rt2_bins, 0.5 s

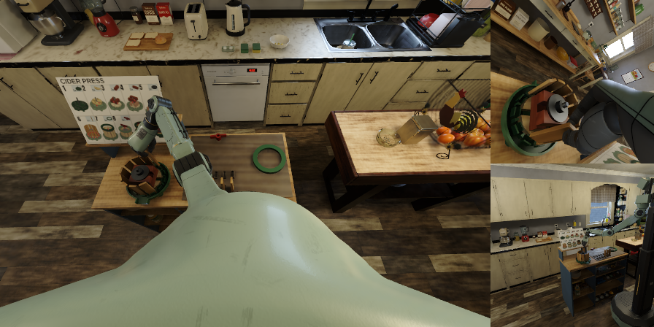R 560 481 1018, 13 32 -94, -82 57 8, 0, tips 19 43 148, 22 66 150, 8 54 76, -14 51 67. Base. Camera 97 2 1743, 50 1 -87, 3 -100 0

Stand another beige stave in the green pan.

0 128 132 116 128 128 132 255 128 128 128 128 128 128 128 128 128 128 128 128 128 128 128
